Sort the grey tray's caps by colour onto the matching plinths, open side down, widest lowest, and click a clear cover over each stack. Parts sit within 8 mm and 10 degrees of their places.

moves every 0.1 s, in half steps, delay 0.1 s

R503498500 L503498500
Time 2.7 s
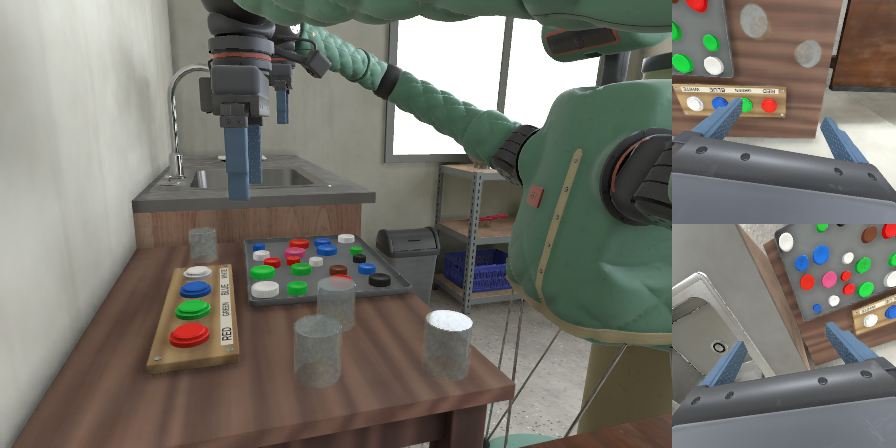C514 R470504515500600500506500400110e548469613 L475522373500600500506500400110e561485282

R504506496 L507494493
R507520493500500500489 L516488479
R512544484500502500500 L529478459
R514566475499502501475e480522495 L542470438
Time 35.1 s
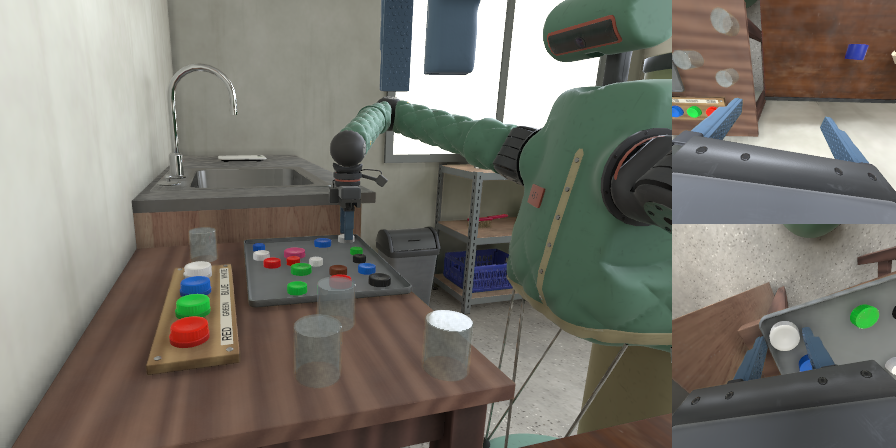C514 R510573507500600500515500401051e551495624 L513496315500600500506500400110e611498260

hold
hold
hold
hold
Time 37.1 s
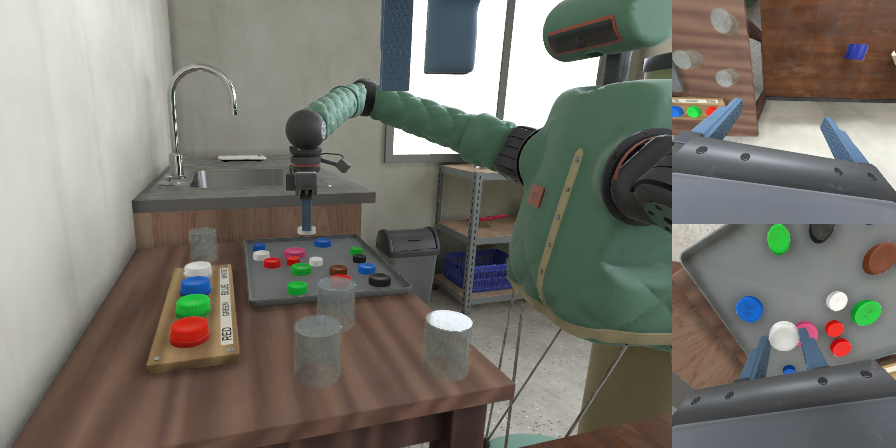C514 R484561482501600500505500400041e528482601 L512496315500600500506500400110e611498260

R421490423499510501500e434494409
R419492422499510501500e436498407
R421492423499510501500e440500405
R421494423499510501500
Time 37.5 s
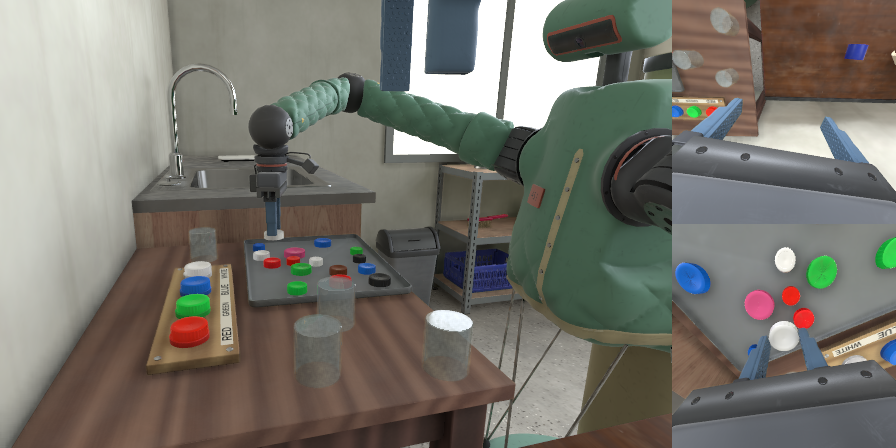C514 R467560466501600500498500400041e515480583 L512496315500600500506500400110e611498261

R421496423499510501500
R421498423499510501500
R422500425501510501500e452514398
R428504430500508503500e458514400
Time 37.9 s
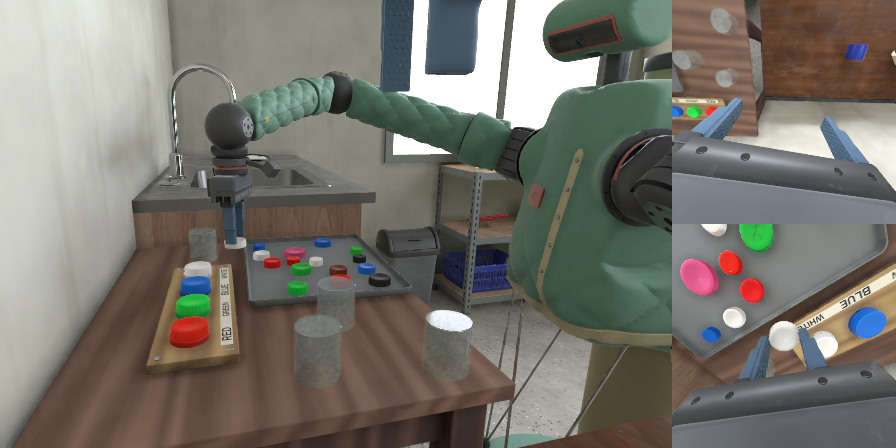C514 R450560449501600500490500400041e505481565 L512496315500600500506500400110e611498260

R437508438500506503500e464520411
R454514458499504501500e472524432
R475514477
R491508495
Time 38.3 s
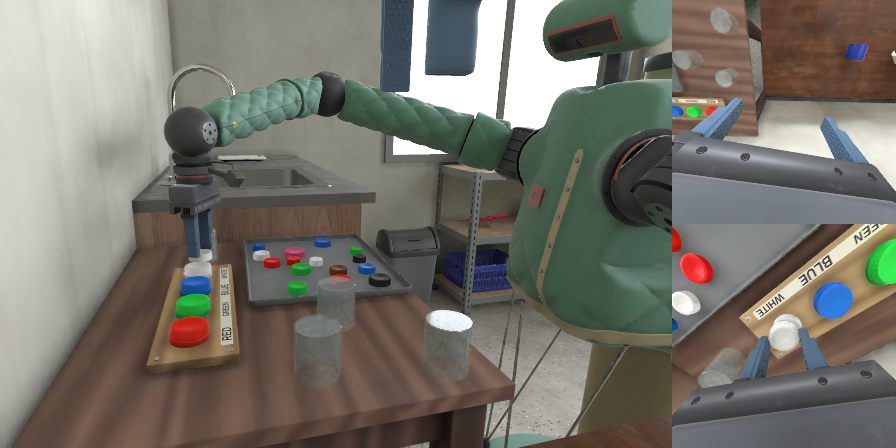C514 R438563438500600500486500401041e498483548 L512496315500600500506500400110e611497261

hold
hold
hold
R501502501
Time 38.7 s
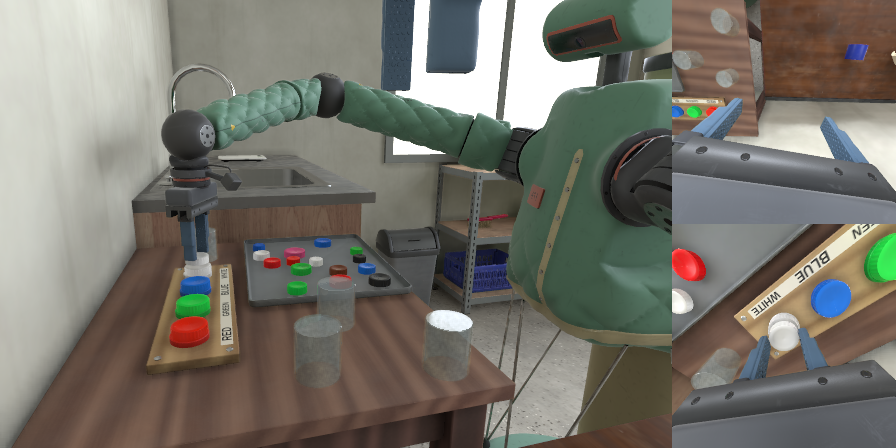C514 R438563437500600500486500401041e498484547 L513496315500600500506500400110e611498261

R501506501
R503506503
R503502503500500500510
hold
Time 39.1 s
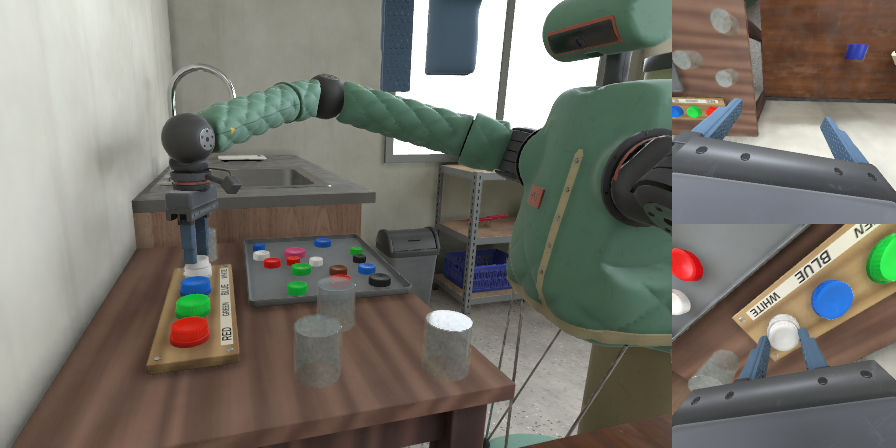C514 R438565437500600500486500401041e498485547 L512496315500600500506500400110e611498260

hold
hold
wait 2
R506486508500502500500
R516476518
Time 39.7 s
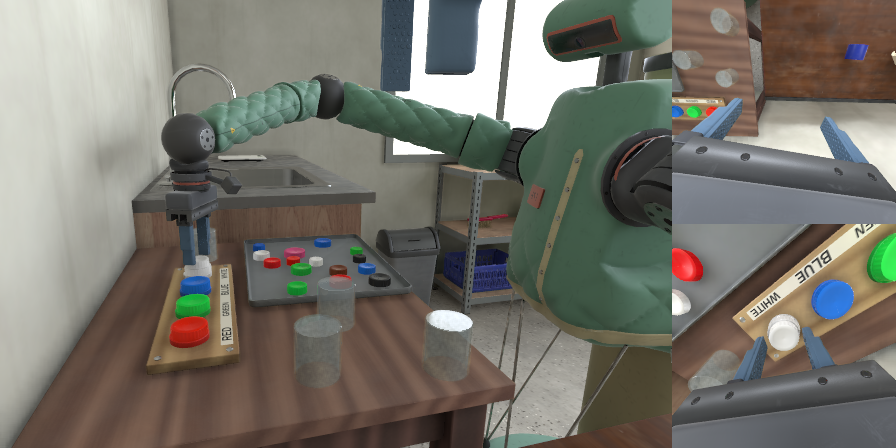C514 R438565437500600500486500401051e497485547 L513496315500600500506500400110e611498261

R537472539500504500500
R557478559500506500500
R571486577500508500500
R578494581500508500500e534490579
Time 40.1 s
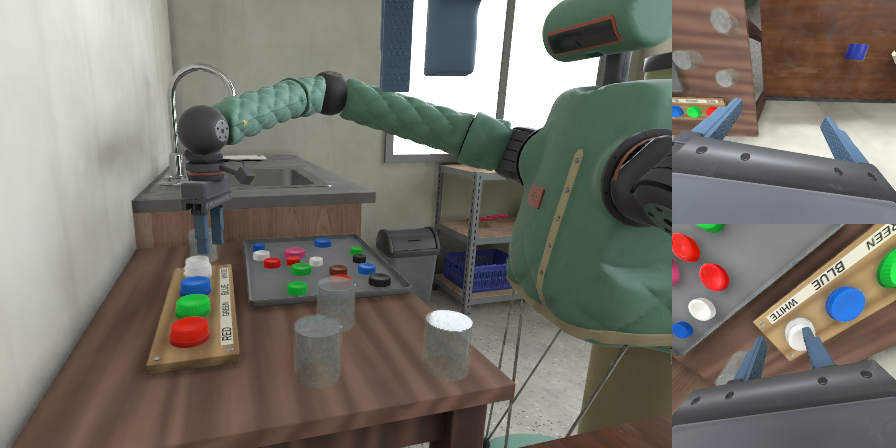C514 R445561444500600500483500401051e501482556 L512496315500600500506500400110e611498261

R579500585500510500500e538492580
R579502582500510500500e541496580
R581506584500510497500e542506581
R581504586500510497500e547506583
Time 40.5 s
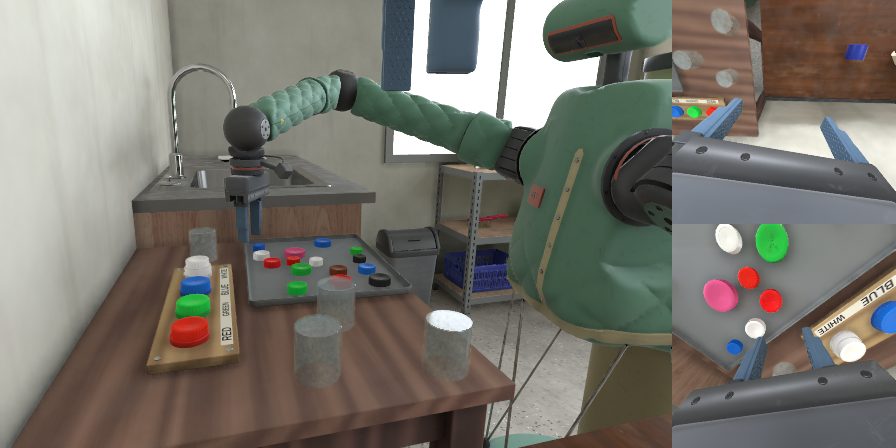C514 R460561461499600500477500403051e510479575 L513496315500600500506500400110e611498260

R579510585500510500500e549508580
R581512586500512500500e554512581
R579512582501510499500e553514575
R578516581501510499500e555520574
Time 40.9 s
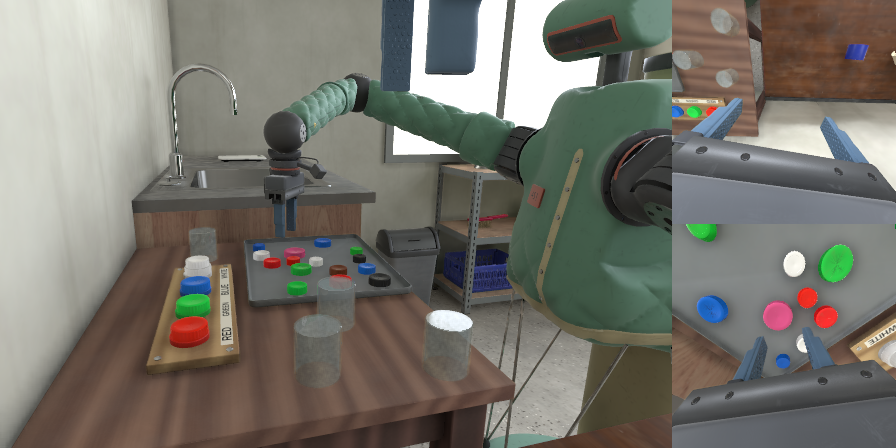C514 R477563478499600500470499405051e522480593 L513496316500600500506500400110e611498260

R573520577500508500500e556524569
R566524570500508500500e551528562
R545524549e530522535
R525520526500502497500
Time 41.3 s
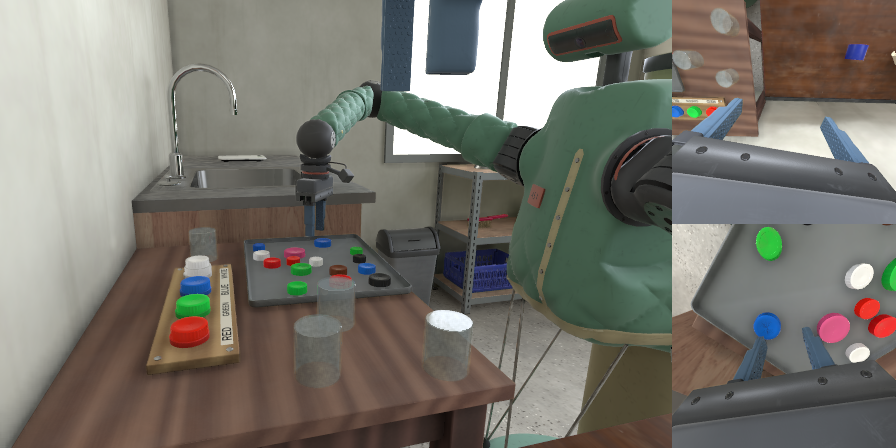C514 R492567494499600500464499407051e536484609 L513496316500600500506500400110e611498260

R510512509
hold
hold
hold
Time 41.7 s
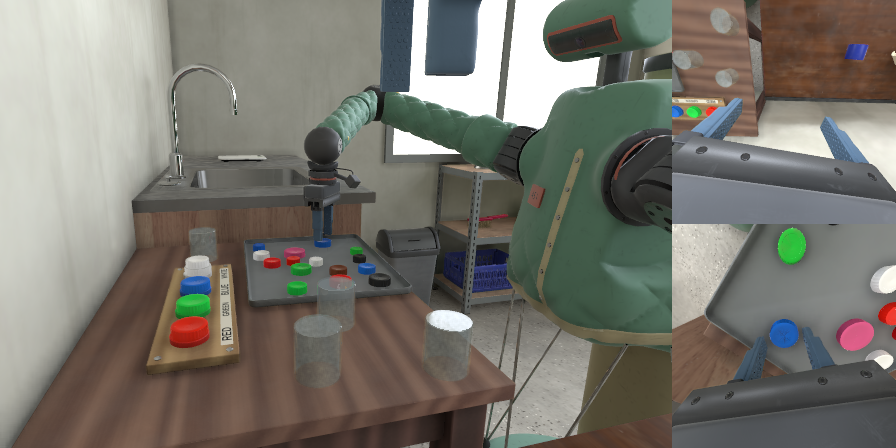C514 R495571497500600500463500407051e538486612 L512496315500600500506500400110e611498260

R501510501
R501522501
R501522501
R500510503
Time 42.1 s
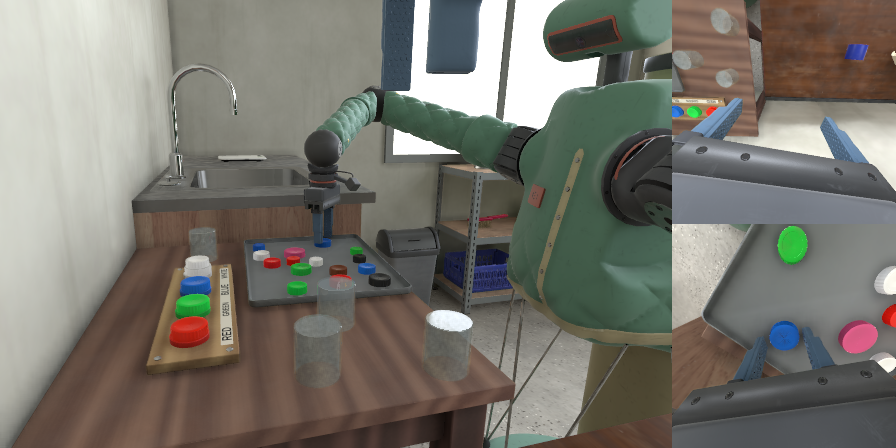C514 R495574497501600500463500407051e537488612 L513496315500600500506500400110e611498260

R501502501
hold
R501498501500500500486
hold
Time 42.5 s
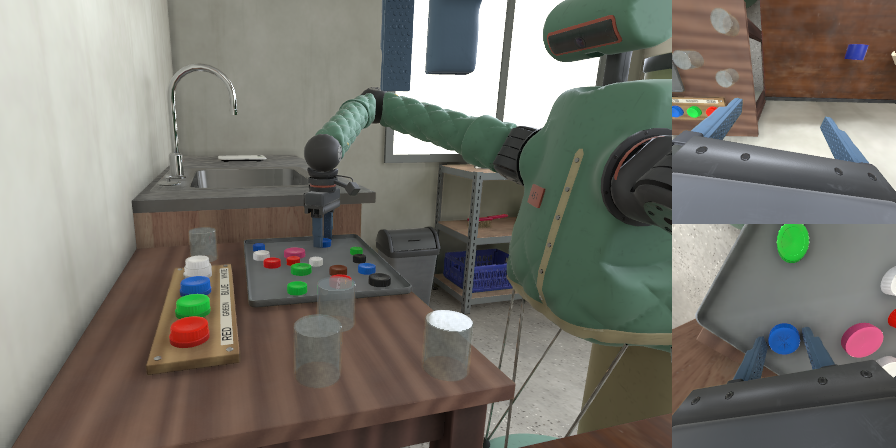C514 R495575497500600500463500407051e537488612 L513496315500600500506500400110e611498260

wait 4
R503498503500500500494
hold
hold
R501498501
hold
hold
R501482501
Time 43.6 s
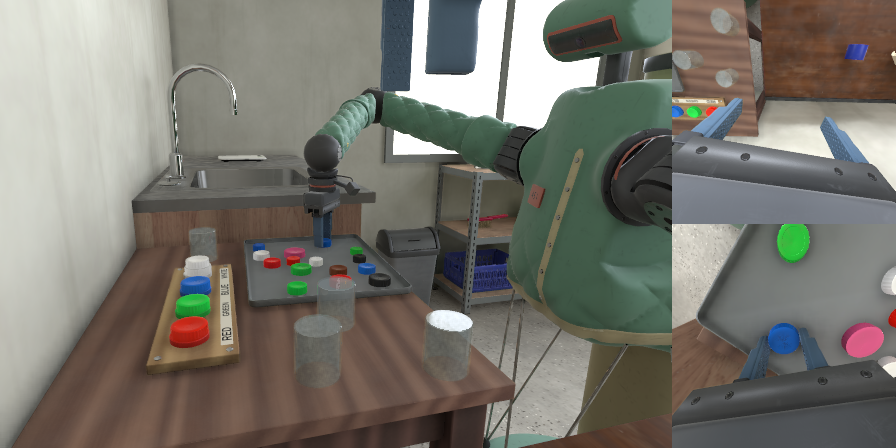C514 R495575497501600500463500407041e537488612 L513496315500600500506500400110e611498260

R499468499
R491462483
R478466464e467474459
R462470441500502503500e447470436
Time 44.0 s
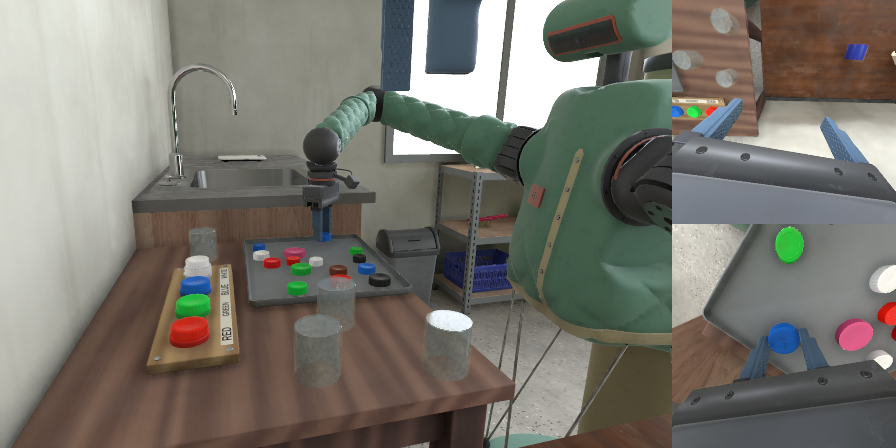C514 R494570496501600500463500407041e536486611 L513496316500600500506500400110e611498260

R449476422e434474421
R445480415500502500500e429480412
R443484414e430486407
R443484414499502501500e436490410
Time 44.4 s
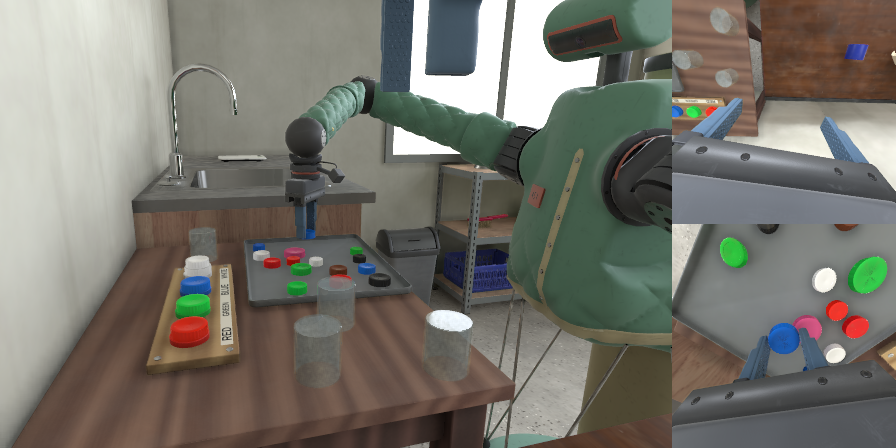C514 R484565481500600501462501408041e525480596 L512496315500600500506500400110e611498260

R443486411e437494406
R444488412499502501500e441498404
R443490414e446502405
R442492412499502501500e447506401
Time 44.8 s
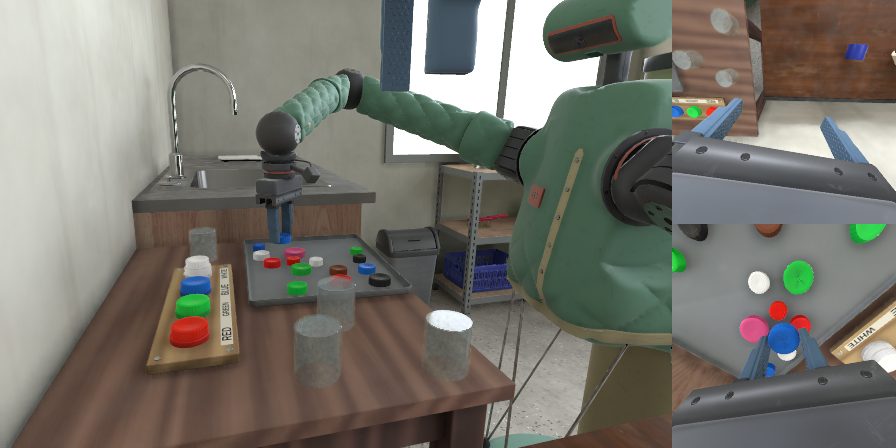C514 R472563462500600500461501408041e513478578 L512496315500600500506500400110e611498261

R443494414e451510402
R443494414499502501500e455512400
R443494411499502501500e456516396
R444496412e461518397
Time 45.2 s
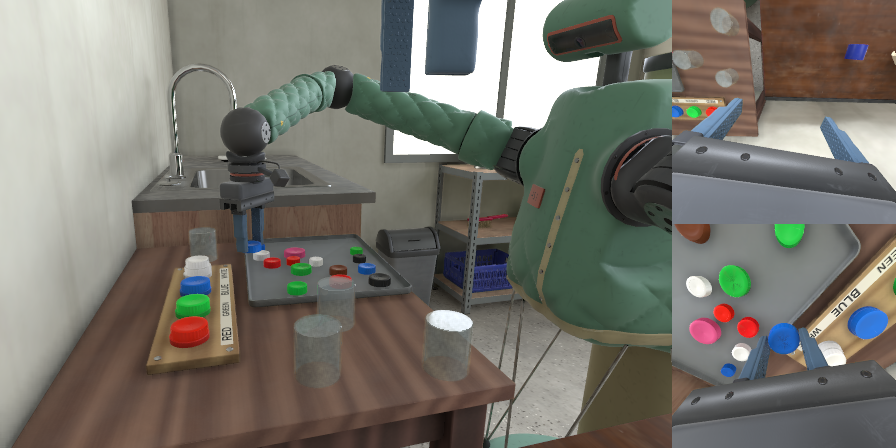C514 R459562443500600500460500409041e504478559 L513496315500600500506500400110e611498261

R443502414499502501500e463524394
R446506419e468526398
R454508432
R471512455
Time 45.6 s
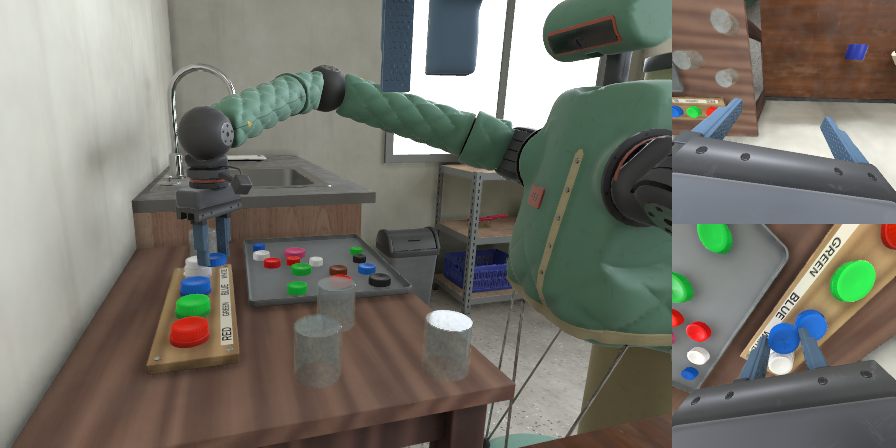C514 R447563425500600500458500409041e497481539 L512496315500600500506500400110e611498261

R483514477
R495508493
hold
hold
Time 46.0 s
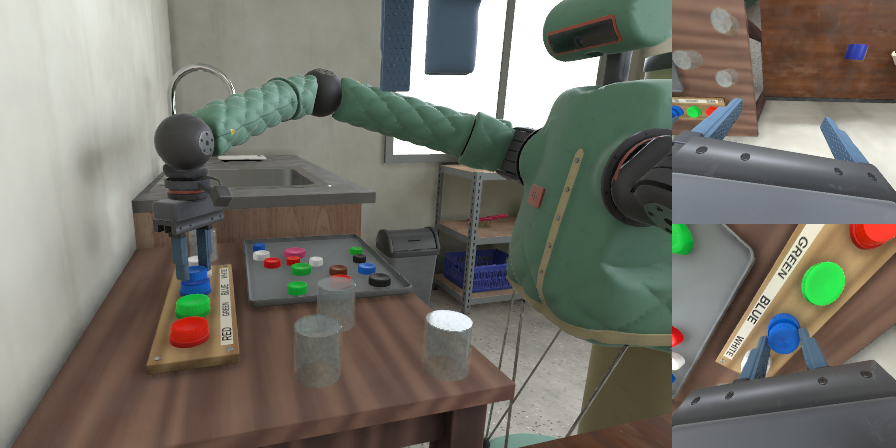C514 R443566418500600500458500409041e495483531 L512496316500600500506500400110e611497261

R501496501
hold
hold
R501502501
